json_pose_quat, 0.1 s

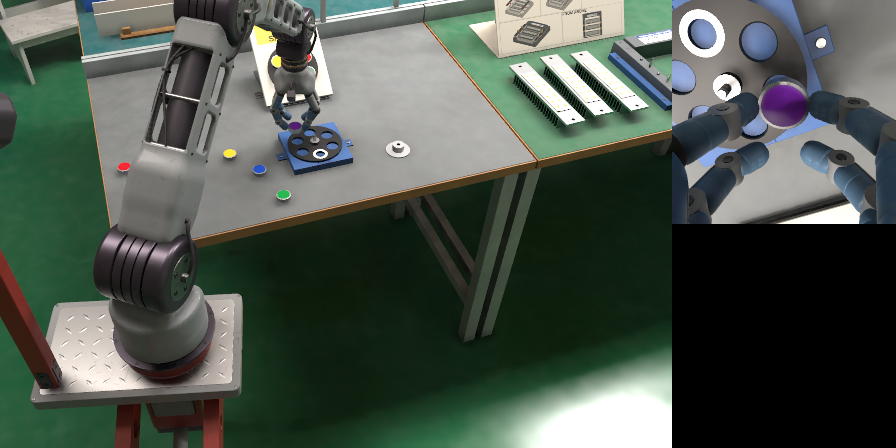R 884 -252 77, -1 1 -100, 11 99 1, 29, tips 18 -22 147, 18 23 146, -18 19 146, -18 -19 146. Base. Camera -435 -231 1084, 69 -6 -72, -8 -100 1
{"arm": {"position": [0.884, -0.252, 0.077], "rotation": [0.004, -0.054, -0.999, -0.003], "gripper": 0.029, "thumb": [0.018, -0.022, 0.147], "index": [0.018, 0.023, 0.146], "middle": [-0.018, 0.019, 0.146], "ring": [-0.018, -0.019, 0.146]}, "base": [0.000, 0.000, 0.000]}

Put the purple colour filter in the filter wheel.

{"arm": {"position": [0.911, -0.277, 0.074], "rotation": [0.001, -0.055, -0.999, -0.001], "gripper": 0.015, "thumb": [0.018, -0.017, 0.145], "index": [0.018, 0.016, 0.145], "middle": [-0.018, 0.017, 0.146], "ring": [-0.018, -0.017, 0.145]}}
